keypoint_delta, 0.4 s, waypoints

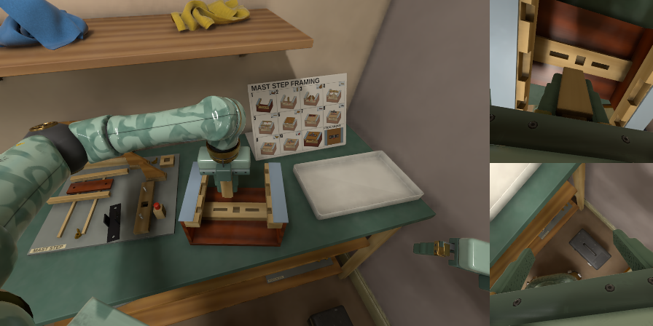R 417 442 158, 14 91 40, 94 1 -34, 110. L -45 436 337, 0 100 2, 100 0 1, 28. Base. Head 20 46. Camera 586, 0 72 69, 100 0 0

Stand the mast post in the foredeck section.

R500500500 L521559505475500496530501498
